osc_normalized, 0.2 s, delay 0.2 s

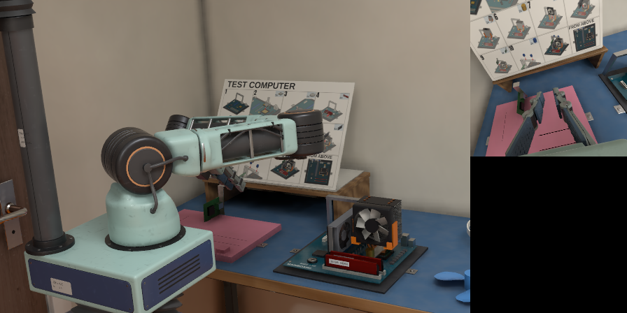R 600 194 131, 74 1 -67, 0 -100 -2, 24. Base. Camera -940 -894 726, 79 55 -27, 55 -83 -8

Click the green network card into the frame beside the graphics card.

[0.014, 0.233, -0.054, 0.013, -0.024, 0.008, 0.65, 0.000, 0.000, 0.000]
